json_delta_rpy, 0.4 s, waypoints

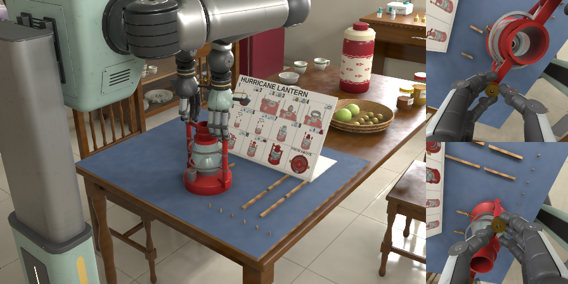R 457 -88 234, 0 0 -100, -94 -34 0, 14, tips 0 -13 146, 23 14 150, 0 19 151, -23 8 147. L 476 74 234, 0 0 -100, -93 -36 -1, 19, tips 0 12 145, 23 -8 146, 0 -25 152, -23 -4 146. Base. Camera -575 -951 863, 68 59 -44, 65 -76 -3

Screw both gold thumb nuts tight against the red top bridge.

{"right": {"position": {"x": 1.5, "y": 1.3, "z": 2.0}, "rotation": {"roll": -0.1, "pitch": -0.1, "yaw": 0.0}, "grip": 0.15, "thumb": {"thumb_x": 0.0, "thumb_y": -2.4, "thumb_z": 0.7}, "index": {"index_x": 0.0, "index_y": 1.4, "index_z": -0.5}, "middle": {"middle_x": 0.0, "middle_y": 1.6, "middle_z": -0.7}, "ring": {"ring_x": 0.0, "ring_y": 1.5, "ring_z": 0.0}}, "left": {"position": {"x": -0.6, "y": -0.5, "z": -0.1}, "rotation": {"roll": -0.3, "pitch": 0.2, "yaw": -0.2}, "grip": 0.17, "thumb": {"thumb_x": 0.0, "thumb_y": 2.0, "thumb_z": -0.6}, "index": {"index_x": 0.0, "index_y": -1.5, "index_z": 0.0}, "middle": {"middle_x": 0.0, "middle_y": -1.2, "middle_z": 0.0}, "ring": {"ring_x": 0.0, "ring_y": -1.2, "ring_z": 0.2}}, "base": {"forward": 0.1, "left": 0.1, "turn_left": 0.0}}
